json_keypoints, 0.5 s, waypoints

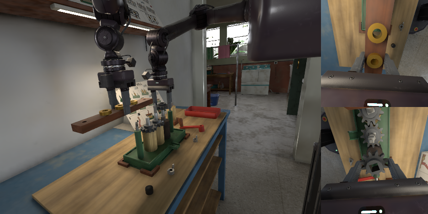R 473 -48 197, 0 0 -100, 100 -3 0, 64. L 480 198 248, 0 0 -100, -100 3 0, 43. Base. Camera 119 543 376, 51 -82 -26, -86 -50 -8
{"right": {"points": [473.2, -47.8, 316.7, 430.9, -46.9, 196.9, 514.7, -49.2, 196.6]}, "left": {"points": [479.6, 198.3, 368.4, 447.9, 199.4, 248.4, 511.2, 197.5, 248.3]}, "base": [0.0, 0.0, 0.000]}

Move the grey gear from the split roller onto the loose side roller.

{"right": {"points": [504.1, -123.4, 332.4, 466.7, -119.2, 212.6, 540.1, -128.5, 212.3]}, "left": {"points": [479.7, 197.5, 369.9, 453.0, 198.7, 250.0, 506.4, 197.1, 249.9]}, "base": [0.2, 0.0, 0.000]}
